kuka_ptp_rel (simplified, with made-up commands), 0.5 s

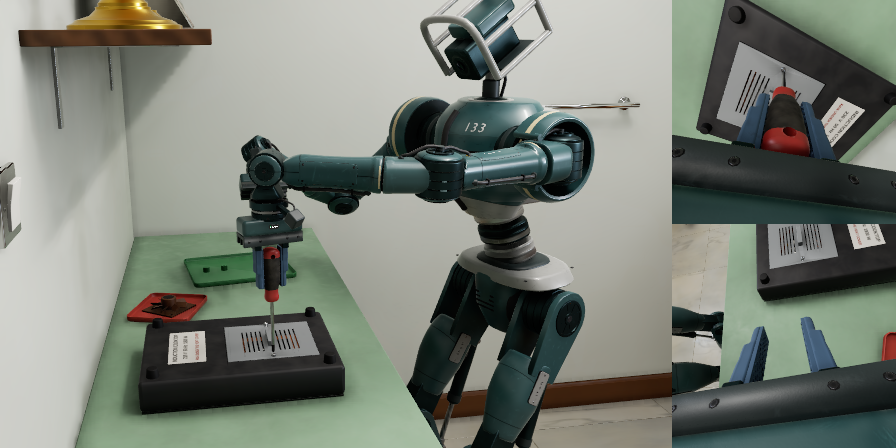R joints 20 47 4 103 -85 95 -52, 443 -282 230, 20 74 -65, 97 -26 1, 36. L joints 90 7 -85 42 -94 93 119, 616 88 213, 0 0 -100, 99 -11 0, 31. Torso joints 413. Base. Camera 1178 1298 659, -49 -84 -25, -86 50 -1

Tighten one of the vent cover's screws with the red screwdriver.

L: PTP_REL {A1 -0.29, A2 0.02, A3 -0.24, A4 0.25, A5 -0.25, A6 -0.34, A7 1.70}
L: GRIP(0.4)
